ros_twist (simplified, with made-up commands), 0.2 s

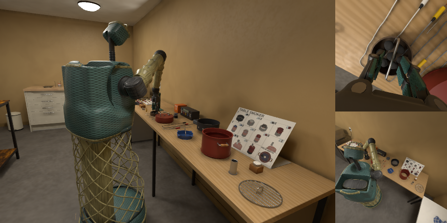R 746 185 76, 0 0 -100, -16 -99 0, 44. Base. Camera -742 -1105 545, 78 58 -24, 60 -80 3

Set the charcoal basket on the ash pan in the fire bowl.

twist: {linear: {x: -0.001, y: 0.003, z: -0.032}, angular: {x: 0.00, y: 0.00, z: 0.00}}
gripper: {position: 0.044}
cmd_vel: {linear: {x: 0.000, y: 0.000}, angular: {z: 0.00}}
